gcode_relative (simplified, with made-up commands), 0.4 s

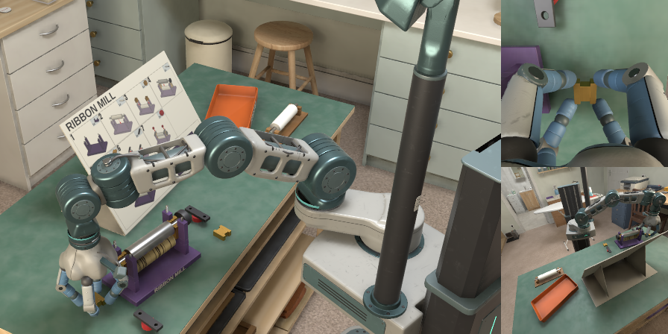R 344 595 42, 0 -1 -100, 60 80 -1, 38, tips 0 -27 158, 29 0 158, 0 29 158, -28 0 157. Base. Camera -579 1028 1090, 59 -55 -59, -67 -74 2

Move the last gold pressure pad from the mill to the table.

G91 G1 X-0.1 Y0.6 Z-19.3 A0.0 B0.0 C0.0 S22.8
